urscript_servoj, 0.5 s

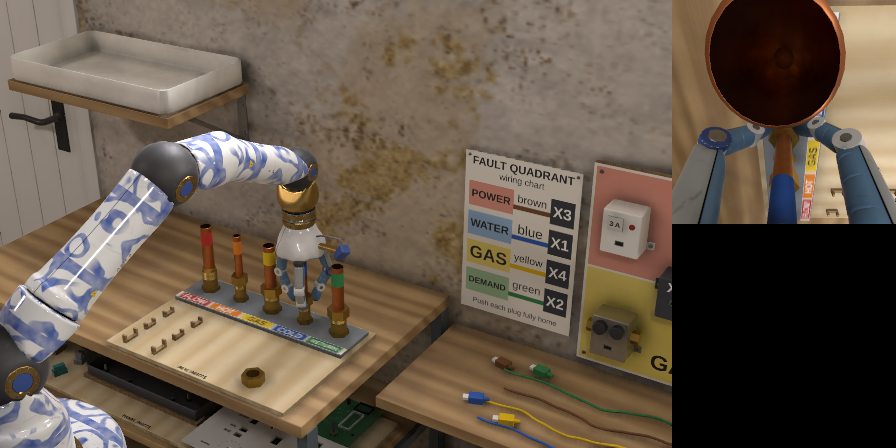R joints 18 48 19 69 -16 65 -148, 635 -74 70, 1 -1 -100, -86 51 -1, 25, tips 0 -21 147, 18 10 147, -18 10 147. Torso joints 524. Base. Camera -629 -1033 994, 74 51 -44, 56 -83 -2
servoj([0.3076, 0.8350, 0.3262, 1.2068, -0.2715, 1.1296, -2.5809])
rq_move(210)
set_thumb([0.000, -0.021, 0.147])
set_index([0.018, 0.010, 0.147])
set_middle([-0.018, 0.010, 0.147])
set_torso([0.524])
set_base([0.000, 0.000, 0.0000])

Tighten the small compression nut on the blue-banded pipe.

servoj([0.2435, 0.8230, 0.2084, 1.2042, -0.1717, 1.1200, -2.1328])
rq_move(243)
set_thumb([0.000, -0.004, 0.139])
set_index([-0.002, -0.002, 0.135])
set_middle([0.002, -0.001, 0.135])
set_base([0.000, 0.000, -0.0006])
